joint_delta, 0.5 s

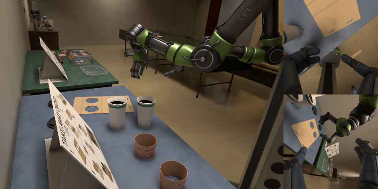R joints -18 -26 128 5 -62 -7, 470 -69 274, 89 41 -17, 16 7 98, 125, tips 0 -72 145, 12 71 147, -12 71 147. L joints -14 23 81 38 -91 110, 589 20 194, 0 1 -100, 0 -100 -1, 47, tips 0 33 130, 12 -32 131, -12 -32 131. Torso joints 743. Base. Camera 240 950 520, 30 -87 -39, -93 -35 6

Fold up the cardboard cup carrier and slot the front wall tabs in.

R504502498504499496501t500500500i500500500m500500500 L499503494499502499501t500500500i500500500m500500500 B536459542
